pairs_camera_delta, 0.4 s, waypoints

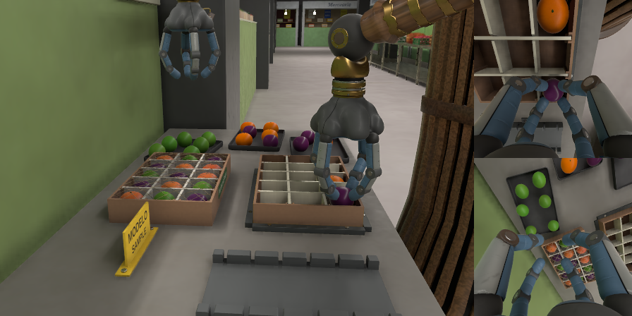R -127 -235 1210, 1 96 28, 28 27 -92, 56, tips 0 -38 179, 38 0 179, 0 38 179, -38 0 179. L 205 58 860, 1 96 28, 77 -19 61, 33, tips 0 27 178, 27 0 178, 0 -26 178, -26 0 178. Camera 1195, 0 -96 -28

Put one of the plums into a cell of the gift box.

R: position x=+0 y=+0 z=+0 rotation rx=+0.0 ry=+0.0 rz=+0.1 thumb thumb_x=+0 thumb_y=+0 thumb_z=+0 index index_x=+0 index_y=+0 index_z=+0 middle middle_x=+0 middle_y=+0 middle_z=+0 ring ring_x=+0 ring_y=+0 ring_z=+0 | L: position x=+0 y=+7 z=+3 rotation rx=+0.0 ry=+0.0 rz=+0.1 grip=-1 thumb thumb_x=+0 thumb_y=+1 thumb_z=+0 index index_x=+1 index_y=+0 index_z=+0 middle middle_x=+0 middle_y=-1 middle_z=+0 ring ring_x=-1 ring_y=+0 ring_z=+0
